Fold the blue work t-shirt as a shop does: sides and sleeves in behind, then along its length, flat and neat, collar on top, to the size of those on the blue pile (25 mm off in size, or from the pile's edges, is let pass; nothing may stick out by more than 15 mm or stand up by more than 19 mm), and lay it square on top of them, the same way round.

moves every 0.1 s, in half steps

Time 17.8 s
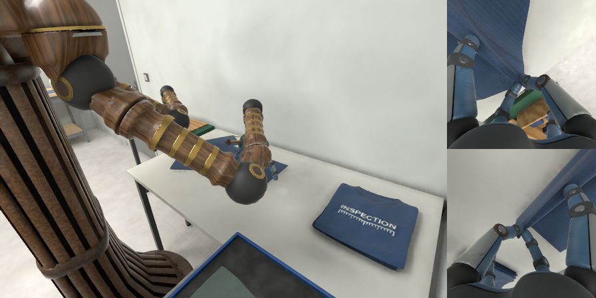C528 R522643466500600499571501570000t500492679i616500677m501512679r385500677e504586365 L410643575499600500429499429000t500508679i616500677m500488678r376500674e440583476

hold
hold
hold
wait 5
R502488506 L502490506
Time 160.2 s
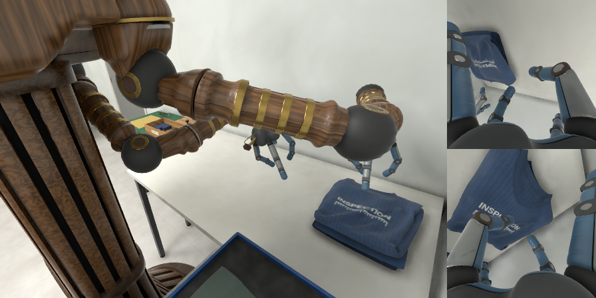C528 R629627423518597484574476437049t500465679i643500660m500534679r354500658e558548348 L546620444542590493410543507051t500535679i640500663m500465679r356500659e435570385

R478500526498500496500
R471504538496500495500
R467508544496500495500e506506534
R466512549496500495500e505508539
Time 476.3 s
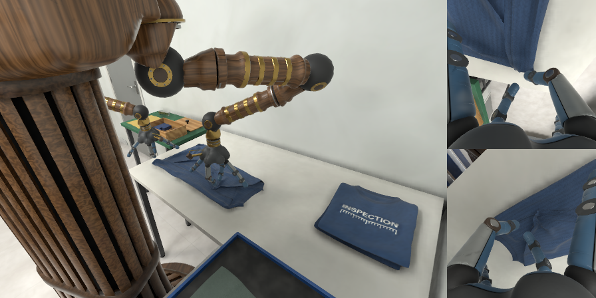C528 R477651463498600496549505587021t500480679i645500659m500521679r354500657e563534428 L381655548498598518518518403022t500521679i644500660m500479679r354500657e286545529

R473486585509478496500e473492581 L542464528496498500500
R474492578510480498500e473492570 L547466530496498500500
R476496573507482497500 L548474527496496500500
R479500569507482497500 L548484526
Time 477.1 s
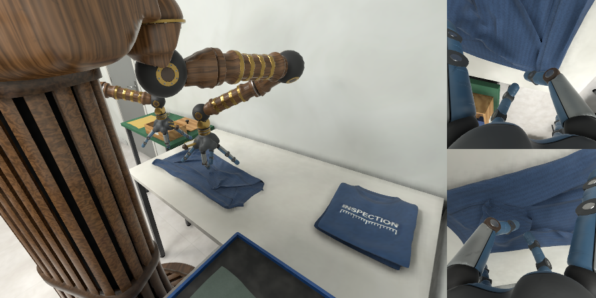C528 R468650497502600506523494597021t500480679i645500659m500521679r354500657e551533455 L402648560498599511523511403022t500521679i644500660m500479679r354500657e305544538

R483510557506486500500e473500539 L550500520500498500500
R484510554506488500500e473506535 L549500519498498501500
R485512552506488500500e479508528 L546500517497498499500
R487512547506488500500e478508526 L542502517499498498500
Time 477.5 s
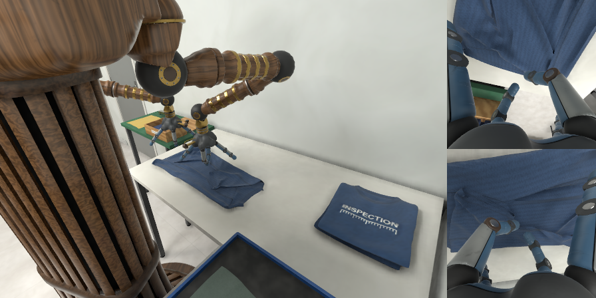C528 R464653510502599510513490599021t500480679i645500659m500521679r354500657e546533463 L413648565497600509524510403022t500521679i644500660m500479679r354500657e317545541

R487512542506490500500 L538502514499498498500
R489512535504492500500 L535500511
R489512531504494500500 L531500511500498500500
R492506523504496500500 L522500506
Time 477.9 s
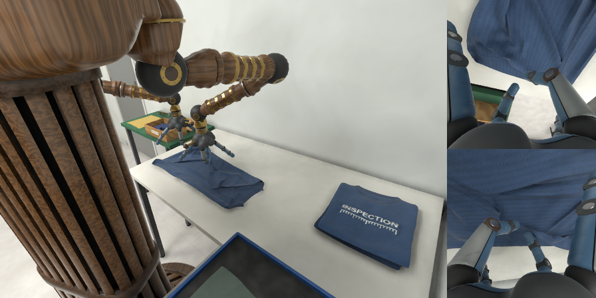C528 R462656518501599512507487599021t500480679i645500659m500521679r354500657e542535468 L420649568498600508525509404022t500521679i644500660m500479679r354500657e325547542

R498502510
hold
L499498498
hold
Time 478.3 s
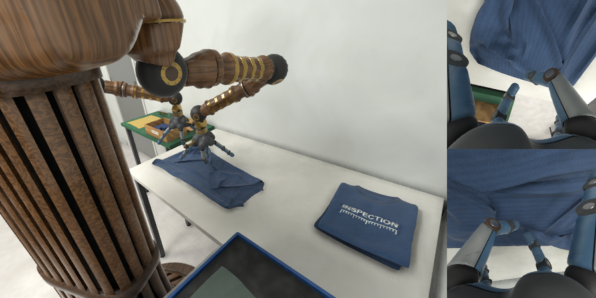C528 R462657520501599514505486599021t500480679i645500659m500521679r354500657e542536468 L422649569497600508526509404022t500521679i644500660m500479679r354500657e326547542

R499500498 L502500504
R498504501 L503500512502498499500
R499508503 L507502521502496499500e519500503
R499508503 L511504526503494501500e528502504
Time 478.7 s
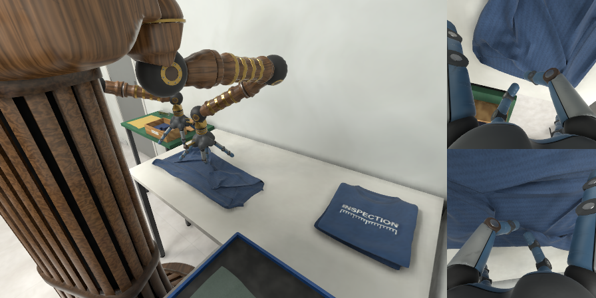C528 R462657520501599514505486599021t500480679i645500659m500521679r354500657e541537468 L423649571498600509527509404022t500521679i644500660m500479679r354500657e327547543

R499510503 L512506530503494501500e529504503
R499512503 L513508531504494500500
R499514503 L513512531504494500500
R499514503e490508508 L515516531504494500500
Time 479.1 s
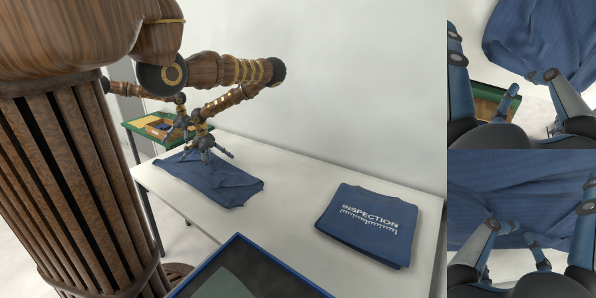C528 R462661522501599514506486599021t500480679i645500659m500521679r354500657e541539469 L426652579496599511532511406022t500521679i644500660m500479679r354500657e333548543

R499514503 L517518530504494500500
R499516503 L516520528504494500500
R498516501 L516524524504494500500
R497516499 L517526521504496500500
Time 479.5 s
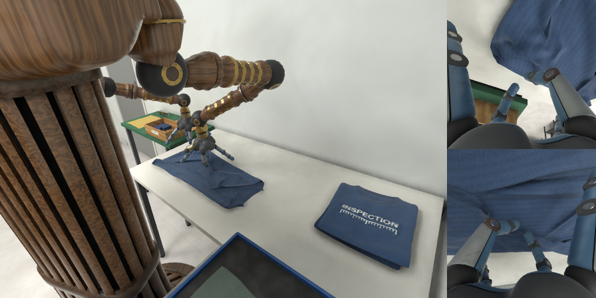C528 R462664523501599514505486599021t500480679i645500659m500521679r354500657e539541470 L430657585495599513536514408022t500521679i644500660m500479679r354500657e340552542

R499514498 L518530516503496501500e543516495
R499514498 L514532514503496501500e543514495
R499514498 L510532509
R499512498 L503530503
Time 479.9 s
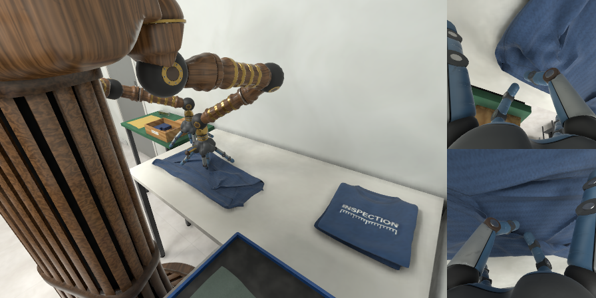C528 R462668523501599514506486599021t500480679i645500659m500521679r354500657e539544470 L433664589494599513538515409022t500521679i644500660m500479679r354500657e348555541

R499510498 L500526500
R497508499 L499520498502500499500
R499506498 L499514498
R499504498 L496506502
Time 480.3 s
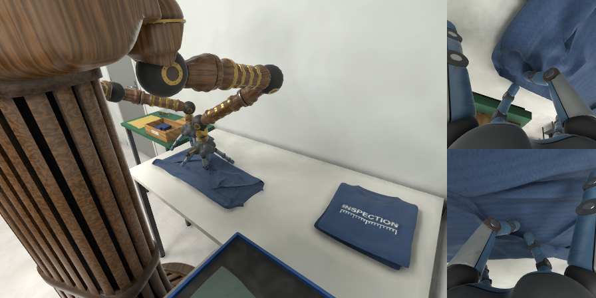C528 R461669523501599514505486599019t500482678i645500659m500521679r354500657e538545470 L433669589494599514538515409022t500520679i644500660m500479679r354500657e350558540

Rt500498501 L492500508
Rt500497501 L490500513
Rt500496501 L488500514t500501501
L488500514t500502501
